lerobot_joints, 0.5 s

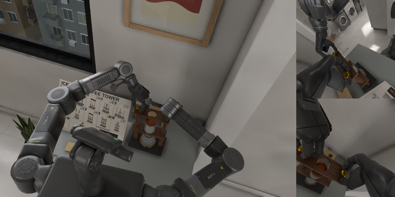R joints 74 45 -65 114 49 -93 68, 498 -187 1044, 0 1 -100, 99 -14 0, 21, tips 12 28 124, 24 63 125, 6 64 125, -9 40 58, -21 41 53. L joints 86 10 -76 58 112 -82 -63, 511 -37 1044, -1 0 -100, 34 94 0, 21, tips 17 -28 125, 24 -63 125, 5 -63 124, -10 -41 58, -21 -39 53. Torso joints 339. Base. Camera -253 -151 2037, 64 6 -76, 20 -98 9
{"right_j1.pos": 74.2, "right_j2.pos": 45.3, "right_j3.pos": -65.3, "right_j4.pos": 114.0, "right_j5.pos": 48.9, "right_j6.pos": -93.0, "right_j7.pos": 67.6, "right_grip.pos": 22, "right_thumb_x.pos": 12.5, "right_thumb_y.pos": 27.5, "right_thumb_z.pos": 124.5, "right_index_x.pos": 24.1, "right_index_y.pos": 63.4, "right_index_z.pos": 125.1, "right_middle_x.pos": 6.3, "right_middle_y.pos": 63.7, "right_middle_z.pos": 125.3, "right_ring_x.pos": -9.3, "right_ring_y.pos": 39.7, "right_ring_z.pos": 58.0, "right_little_x.pos": -21.4, "right_little_y.pos": 40.6, "right_little_z.pos": 52.7, "left_j1.pos": 86.1, "left_j2.pos": 10.0, "left_j3.pos": -75.7, "left_j4.pos": 57.9, "left_j5.pos": 112.1, "left_j6.pos": -81.8, "left_j7.pos": -63.3, "left_grip.pos": 21, "left_thumb_x.pos": 17.5, "left_thumb_y.pos": -27.5, "left_thumb_z.pos": 124.5, "left_index_x.pos": 23.9, "left_index_y.pos": -62.9, "left_index_z.pos": 125.1, "left_middle_x.pos": 5.4, "left_middle_y.pos": -63.4, "left_middle_z.pos": 124.4, "left_ring_x.pos": -9.7, "left_ring_y.pos": -40.8, "left_ring_z.pos": 58.4, "left_little_x.pos": -20.9, "left_little_y.pos": -39.2, "left_little_z.pos": 53.2, "t1.pos": 338.5, "forward.pos": 0.0, "left.pos": 0.0, "turn_left.pos": 0.0}

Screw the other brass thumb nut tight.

{"right_j1.pos": 74.6, "right_j2.pos": 43.5, "right_j3.pos": -65.8, "right_j4.pos": 113.4, "right_j5.pos": 47.4, "right_j6.pos": -97.0, "right_j7.pos": 72.1, "right_grip.pos": 28, "right_thumb_x.pos": 14.2, "right_thumb_y.pos": 25.1, "right_thumb_z.pos": 124.5, "right_index_x.pos": 24.3, "right_index_y.pos": 67.5, "right_index_z.pos": 125.2, "right_middle_x.pos": 6.2, "right_middle_y.pos": 67.1, "right_middle_z.pos": 125.2, "right_ring_x.pos": -9.3, "right_ring_y.pos": 39.8, "right_ring_z.pos": 59.0, "right_little_x.pos": -21.4, "right_little_y.pos": 40.6, "right_little_z.pos": 53.6, "left_j1.pos": 86.3, "left_j2.pos": 8.0, "left_j3.pos": -75.2, "left_j4.pos": 54.3, "left_j5.pos": 112.6, "left_j6.pos": -85.2, "left_j7.pos": -69.1, "left_grip.pos": 27, "left_thumb_x.pos": 15.5, "left_thumb_y.pos": -26.5, "left_thumb_z.pos": 124.5, "left_index_x.pos": 23.9, "left_index_y.pos": -65.8, "left_index_z.pos": 125.1, "left_middle_x.pos": 5.4, "left_middle_y.pos": -67.0, "left_middle_z.pos": 124.5, "left_ring_x.pos": -9.7, "left_ring_y.pos": -39.9, "left_ring_z.pos": 59.3, "left_little_x.pos": -21.1, "left_little_y.pos": -39.2, "left_little_z.pos": 54.1, "t1.pos": 338.6, "forward.pos": 0.1, "left.pos": 0.2, "turn_left.pos": 0.0}
